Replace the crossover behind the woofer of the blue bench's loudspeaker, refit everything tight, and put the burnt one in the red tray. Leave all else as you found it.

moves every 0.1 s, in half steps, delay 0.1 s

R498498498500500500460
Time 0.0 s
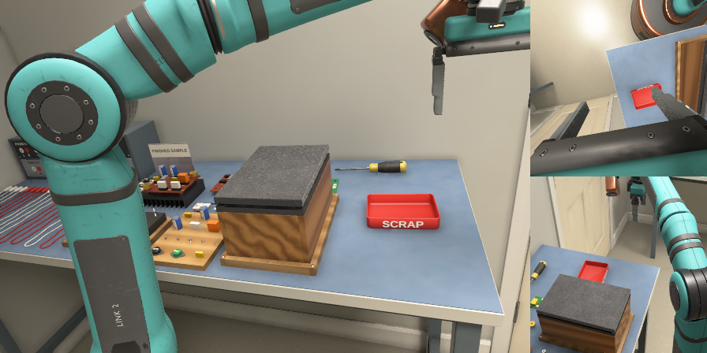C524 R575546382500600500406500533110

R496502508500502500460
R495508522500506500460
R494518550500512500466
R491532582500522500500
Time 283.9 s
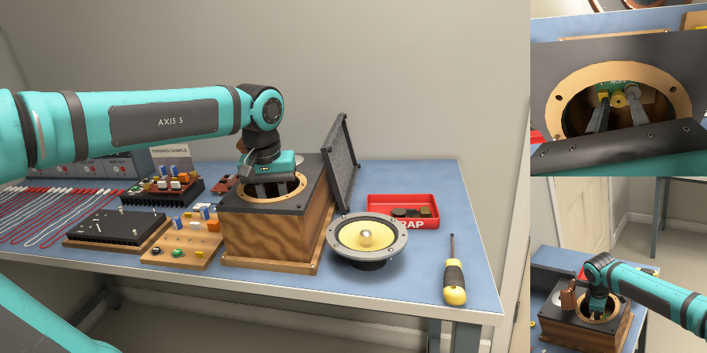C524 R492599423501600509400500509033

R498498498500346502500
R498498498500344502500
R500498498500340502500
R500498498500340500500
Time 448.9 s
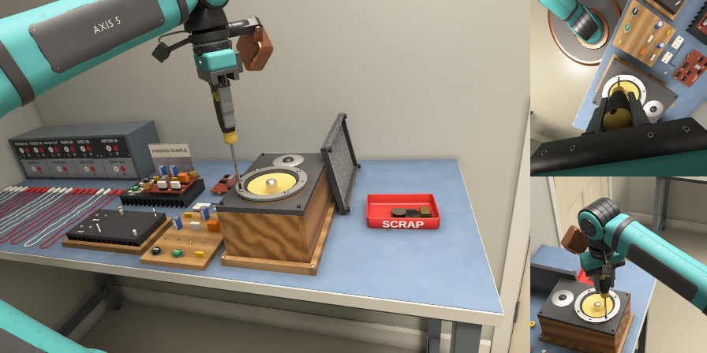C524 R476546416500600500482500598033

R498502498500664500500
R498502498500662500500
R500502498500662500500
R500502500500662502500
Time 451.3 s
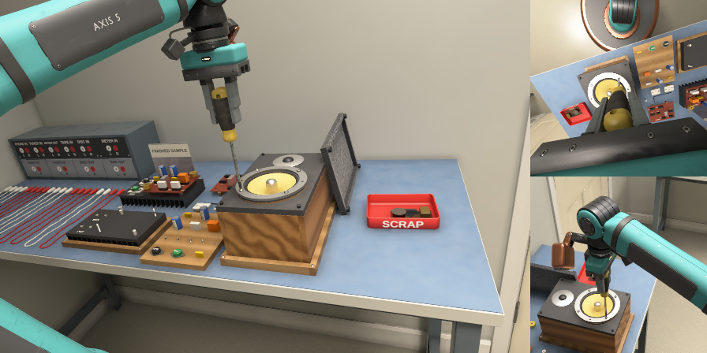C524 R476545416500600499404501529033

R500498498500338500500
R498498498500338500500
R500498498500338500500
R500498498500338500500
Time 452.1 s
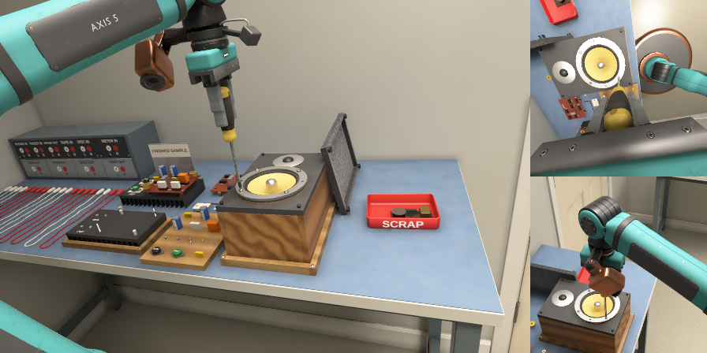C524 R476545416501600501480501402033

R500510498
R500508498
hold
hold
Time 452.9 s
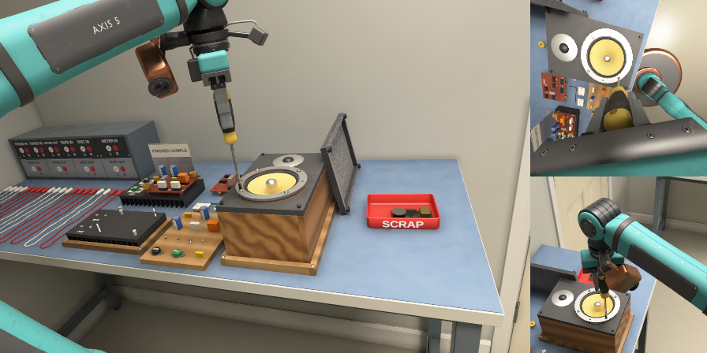C524 R476546416501600500507500400033

R500502498500652500500
R500502498500660500500
R500502498500662500500
R500502498500664500500
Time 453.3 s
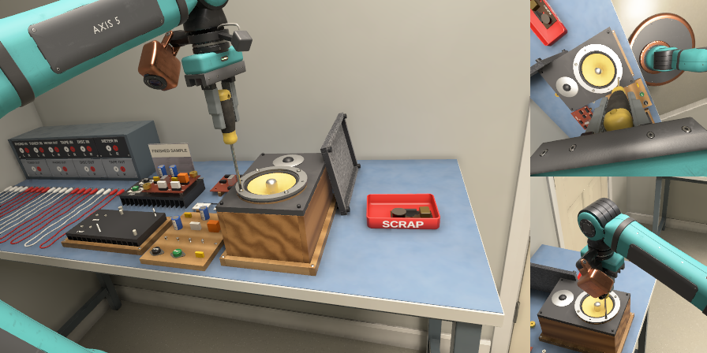C524 R476546416501600500429500429033

R500502498500664500500
R498502498500664500500
R498502498500664500500
R498502498500664500500
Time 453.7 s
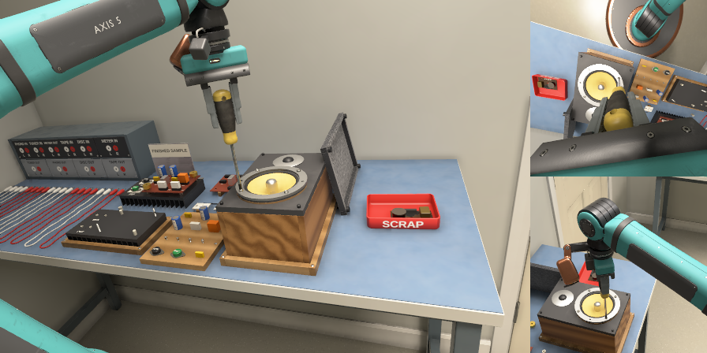C524 R476546416500600500400500494033

R498502498500664500500
R498502498500664500500
R498502498500664500500
R500502498500664500500
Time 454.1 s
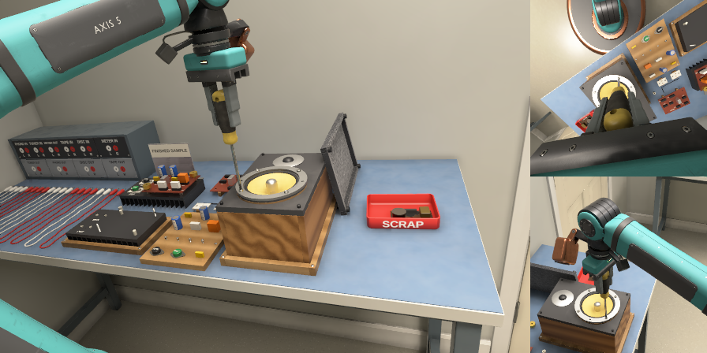C524 R476546416500600500436500577033

R500502498500662500500
R500502500500662500500
R500502500498664500500
R498502500500664500500
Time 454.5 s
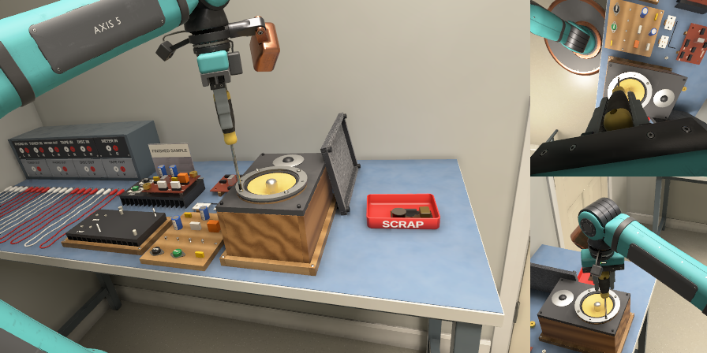C524 R476546416500600500513500599033

R500502500500664500500
R498502498500664500500
R500502498500664500500
R500502498500658502500
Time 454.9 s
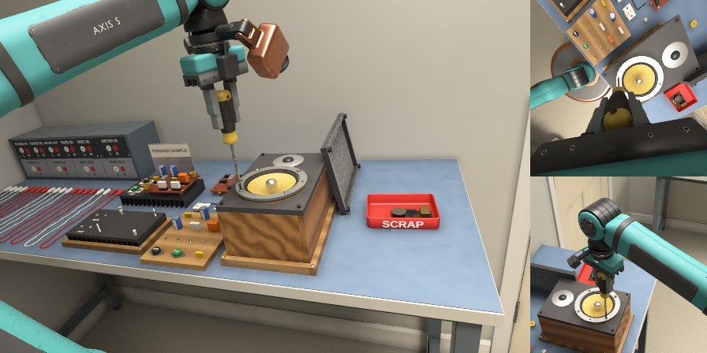C524 R476546416500600501575500566033

R500496500500622502500
R500490500498572502500
R500488500498496500500
R500490498500426500500
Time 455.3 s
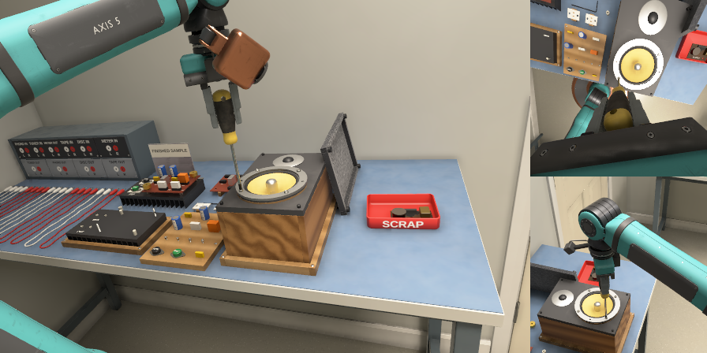C524 R476546416500600500599500512033

R500494498500378500500
R500496498500352500500
R500496498500344500500
R500496498500340500500
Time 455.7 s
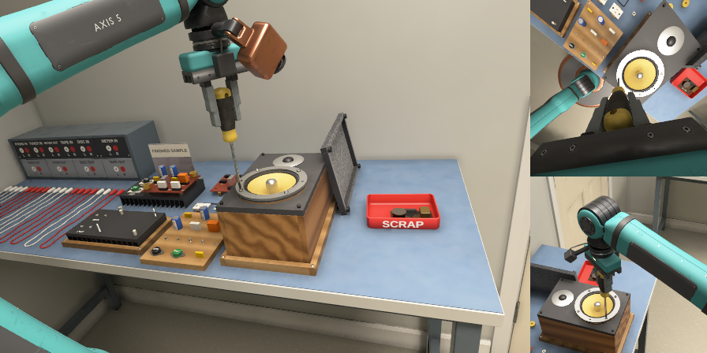C524 R476545416500600500577501564033

R498498498502340500500
R498498498502340500500
R498498498502340500500
R500498498500340500500
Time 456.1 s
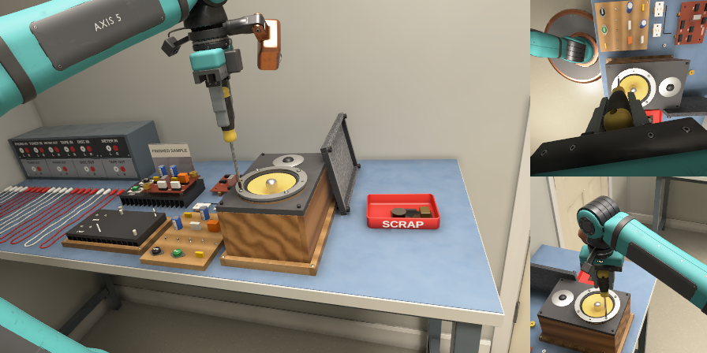C524 R476545416500600500496500600033

R500498498500338500500
R500498498500338502500
R500498498500338502500
R500498498500338502500
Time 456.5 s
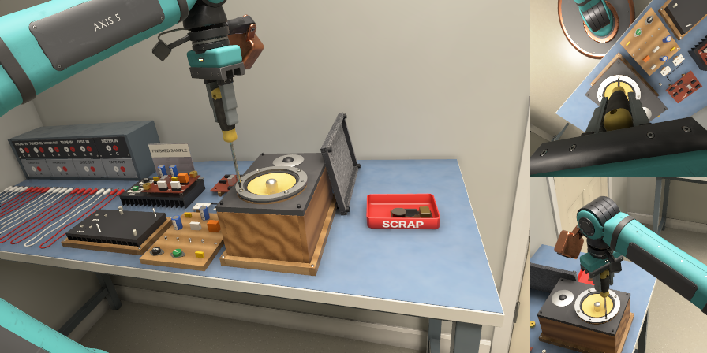C524 R476545416500600499431501572033

R500498498500338500500
R500498498500338500500
R500498498500340500500
R500498498500340502500
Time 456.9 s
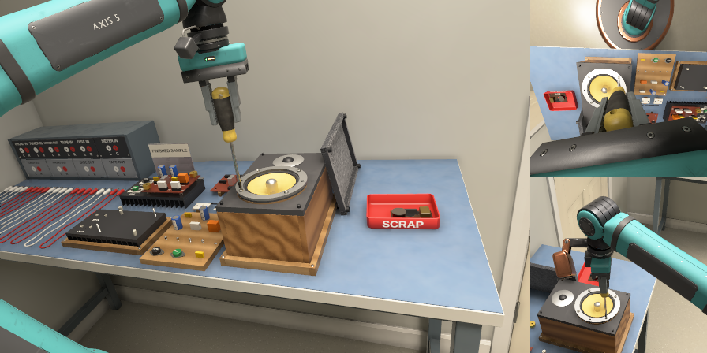C524 R476545416501600500400501497033

R500498498500340502500
R500498498500338502500
R500498498500338500500
R500498498500338500500
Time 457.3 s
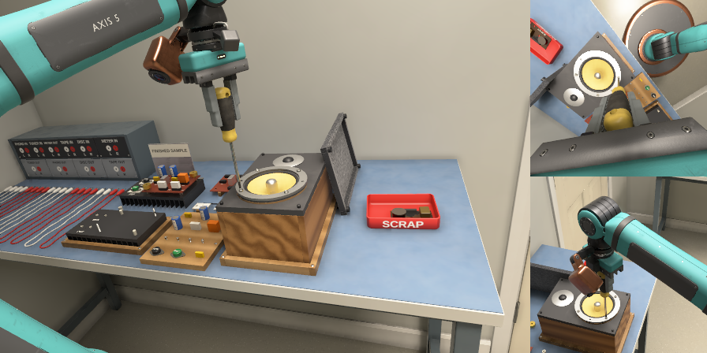C524 R476545416500600500442500418033

R500498500500342500500
R500504500500376500500
R500510500500422500500
R500510498500462500500
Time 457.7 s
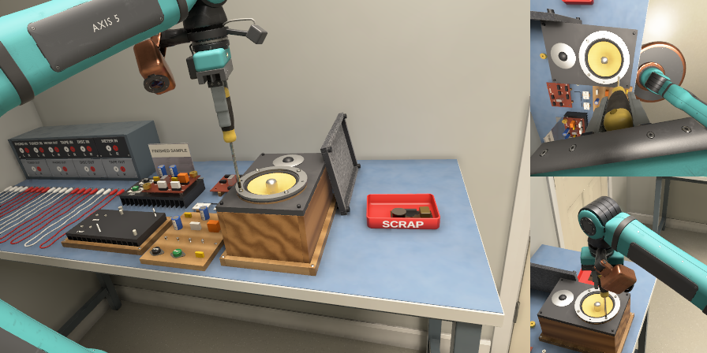C524 R476545416500600501504501400033

hold
R498504498500494500500
hold
hold
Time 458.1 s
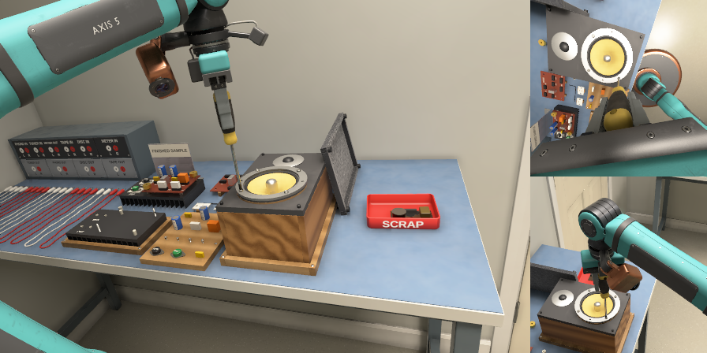C524 R476546416501600501514500401033

hold
R500502498500546500500
R500502498500592500500
R500502498500634500500
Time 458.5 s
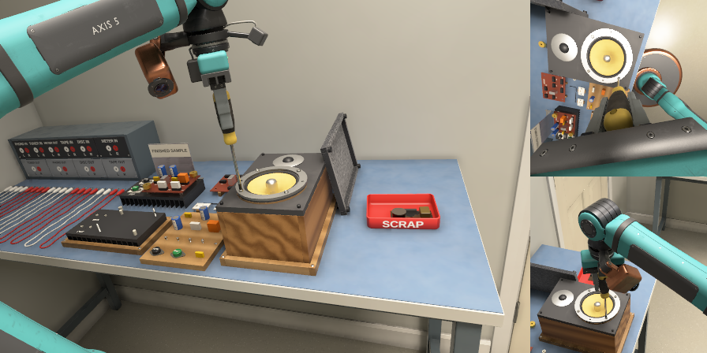C524 R476546416501600501500501400033

R500502498500654500500
R500502498500660500500
R500502498500662500500
R500502498500662500500
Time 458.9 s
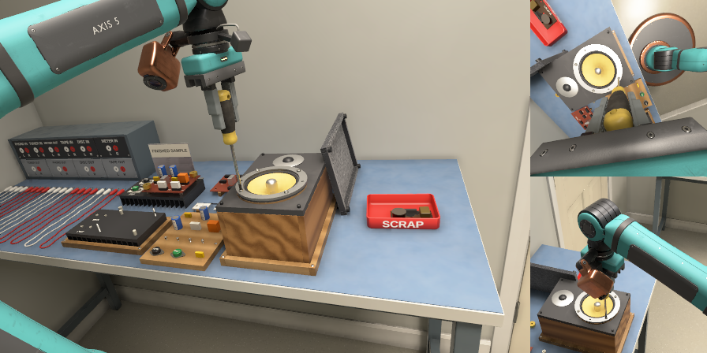C524 R476546416501600500437501422033

R500502498500664500500
R500502498500664500500
R500502498500664500500
R500502498500664500500
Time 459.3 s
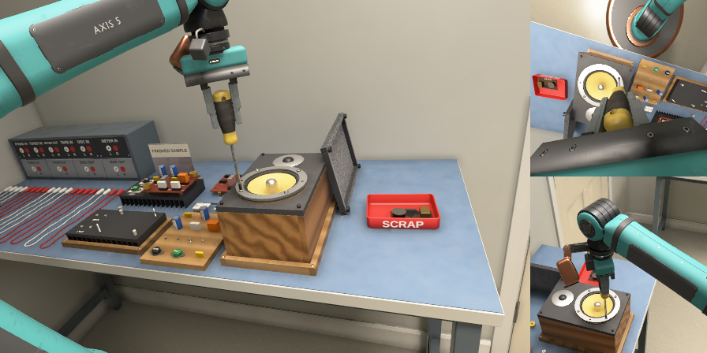C524 R476546416500600500400500504033

R500502498500664500500
R498502498500664500500
R498502498500664500500
R498502498500664500500
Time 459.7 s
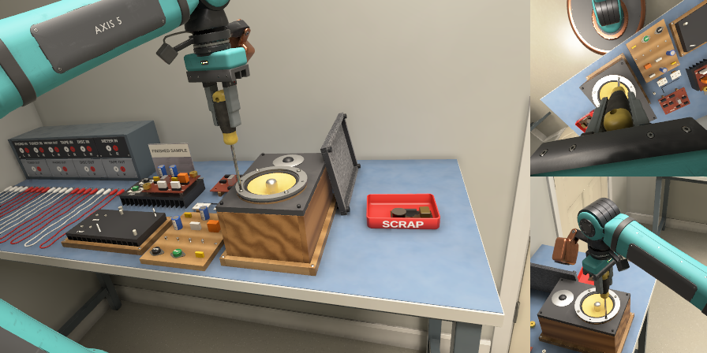C524 R476546416500600500436500577033

R498502498500664500500
R500502498500664500500
R500502500500662500500
R500502500500662502500
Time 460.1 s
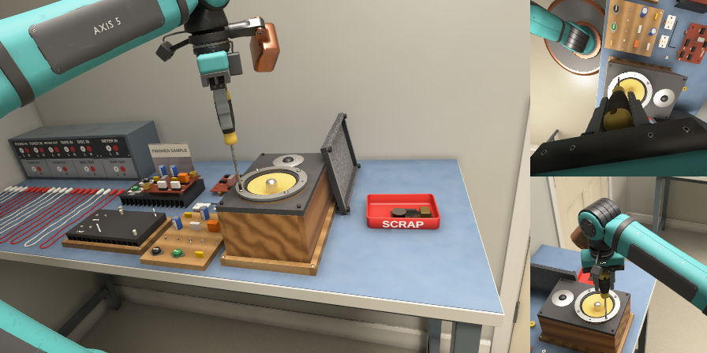C524 R476546416500600500513500599033

R500502500498664502500
R500502500500664502500
R498502500500664500500
R498502500500658500500
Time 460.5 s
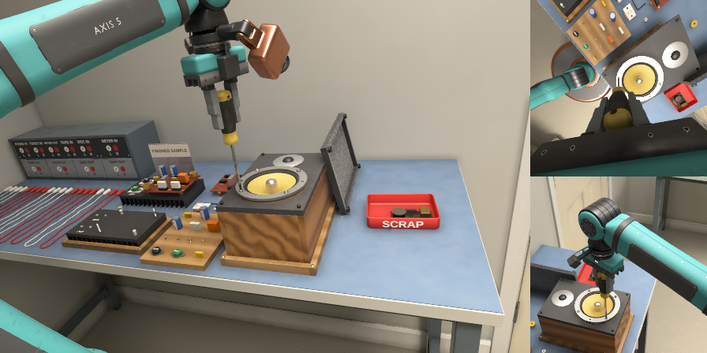C524 R476546416500600501575500566033

R498496500500622500500
R500490500500572502500
R500488498500496502500
R500488498500426502500
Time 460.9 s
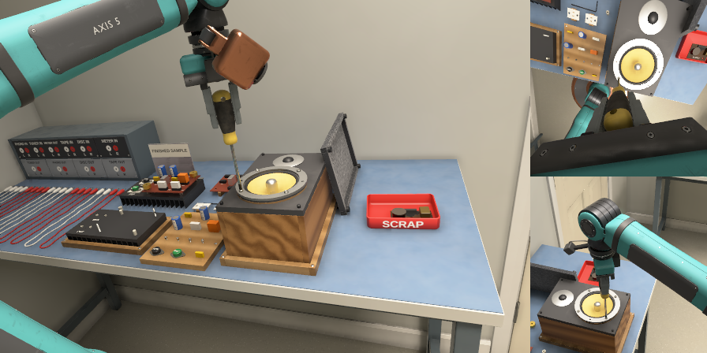C524 R476546416500600501599500513033

R500494498500378500500
R500496498500354500500
R500498498500344498500
R500498498500340500500
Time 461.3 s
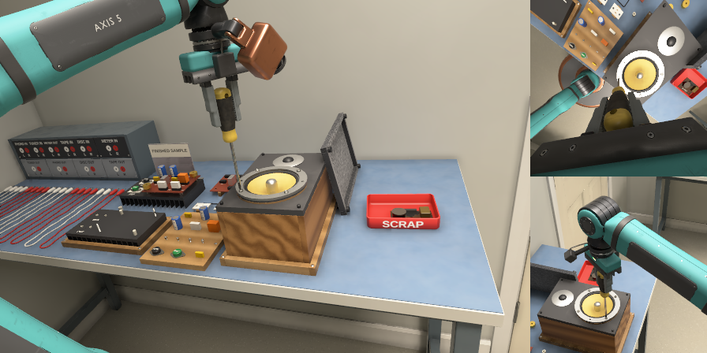C524 R476545416499600500577501563033

R500498498502340500500
R500498498502340500500
R500498498502340500500
R498498498500338500500
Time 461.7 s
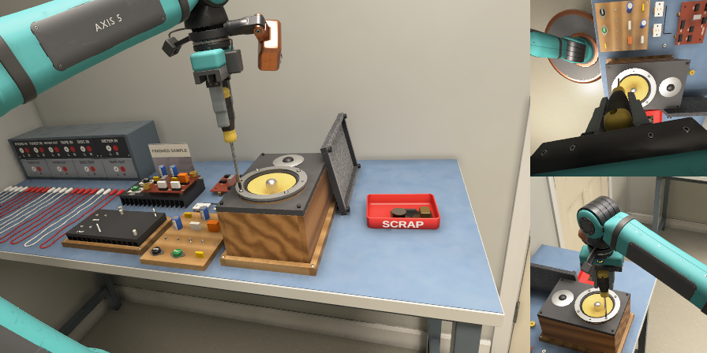C524 R476545416500600500496500600033

R498498498500338500500
R500498498500338500500
R500498498500338502500
R500498498500338502500
